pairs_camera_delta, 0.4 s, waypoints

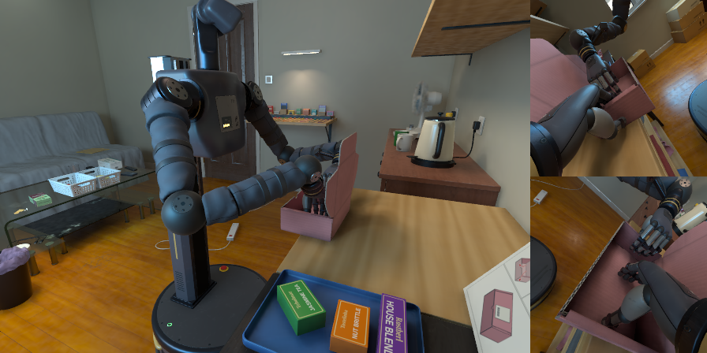R 148 134 843, 3 95 32, 48 -29 83, 90, tips 15 -6 124, 21 99 125, 4 98 125, -12 99 122, -28 99 105. L 218 76 969, -15 99 1, 46 6 89, 5, tips 16 -38 122, 21 -57 123, 5 -59 123, -12 -59 121, -28 -63 109. Base. Camera 1154, -1 -95 -31

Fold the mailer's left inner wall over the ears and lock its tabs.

R: position x=-2 y=+12 z=+2 rotation rx=+0.6 ry=+0.1 rz=+0.5 grip=-15 thumb thumb_x=+2 thumb_y=+9 thumb_z=+1 index index_x=+0 index_y=+0 index_z=+0 middle middle_x=-1 middle_y=-2 middle_z=+1 ring ring_x=+0 ring_y=+0 ring_z=+0 little little_x=+0 little_y=+0 little_z=+0 | L: position x=-1 y=+7 z=-1 rotation rx=+13.6 ry=+2.2 rz=-7.3 grip=-5 thumb thumb_x=+3 thumb_y=-26 thumb_z=-12 index index_x=-1 index_y=+14 index_z=-6 middle middle_x=+0 middle_y=+5 middle_z=-1 ring ring_x=+0 ring_y=+3 ring_z=-1 little little_x=+1 little_y=+4 little_z=-1 | base forward=+0 left=+0 turn_left=+0.0
